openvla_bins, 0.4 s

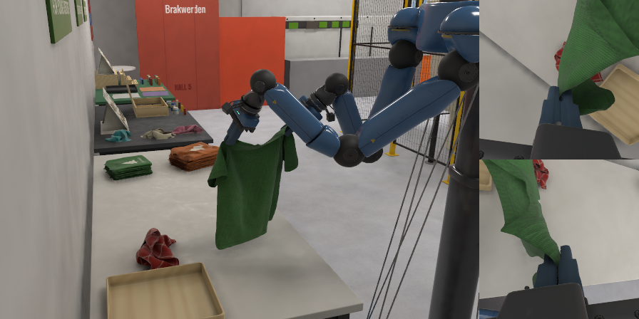R 158 -97 1513, -69 64 34, -34 -70 63, 6. L -30 -62 1404, -43 71 56, 40 71 -58, 3. Base. Camera 800, 0 -95 -31

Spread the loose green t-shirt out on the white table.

128 128 128 128 128 128 0 128 128 128 128 128 128 14 126 143 123
